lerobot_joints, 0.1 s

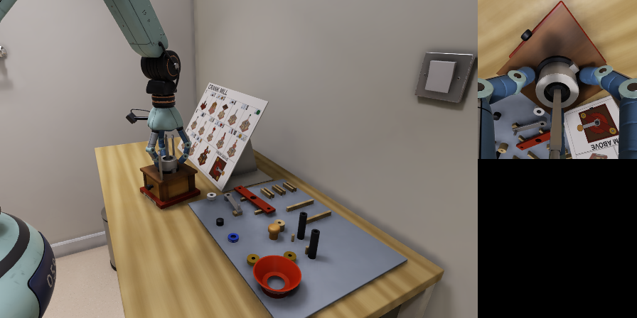R joints -34 31 111 -5 35 5, 382 255 114, -1 -2 -100, 84 55 -2, 58, tips 0 -37 147, 32 18 146, -32 19 147. Torso joints 317. Base. Camera 210 -494 428, 43 81 -39, 89 -46 3
{"j1.pos": -33.6, "j2.pos": 31.2, "j3.pos": 111.0, "j4.pos": -5.4, "j5.pos": 35.2, "j6.pos": 4.9, "grip.pos": 41, "thumb_x.pos": 0.0, "thumb_y.pos": -36.7, "thumb_z.pos": 146.5, "index_x.pos": 31.8, "index_y.pos": 18.4, "index_z.pos": 146.1, "middle_x.pos": -31.9, "middle_y.pos": 18.6, "middle_z.pos": 146.8, "t1.pos": 316.6, "forward.pos": 0.0, "left.pos": 0.0, "turn_left.pos": 0.0}

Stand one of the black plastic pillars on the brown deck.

{"j1.pos": -33.7, "j2.pos": 30.5, "j3.pos": 111.0, "j4.pos": -5.3, "j5.pos": 35.9, "j6.pos": 4.8, "grip.pos": 40, "thumb_x.pos": 0.0, "thumb_y.pos": -36.4, "thumb_z.pos": 146.5, "index_x.pos": 32.7, "index_y.pos": 18.7, "index_z.pos": 146.0, "middle_x.pos": -31.4, "middle_y.pos": 18.6, "middle_z.pos": 146.8, "t1.pos": 316.6, "forward.pos": -0.1, "left.pos": 0.0, "turn_left.pos": 0.0}
